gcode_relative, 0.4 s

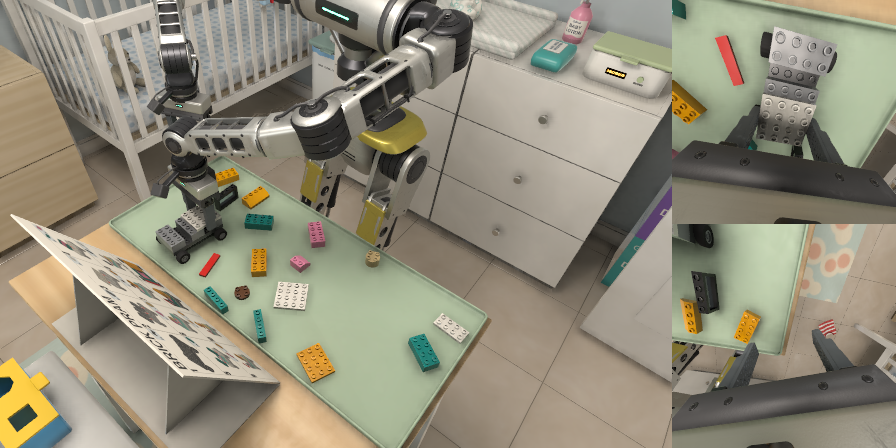R 349 -244 113, 0 0 -100, 50 -87 1, 76. L 461 -52 62, 1 0 -100, 2 -100 0, 63. Base. Camera 789 657 787, -52 -48 -71, -71 71 4

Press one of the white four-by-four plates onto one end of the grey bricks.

T2 G91 G1 X0.0 Y-0.3 Z11.0 A0.0 B0.0 C0.0 S52.5
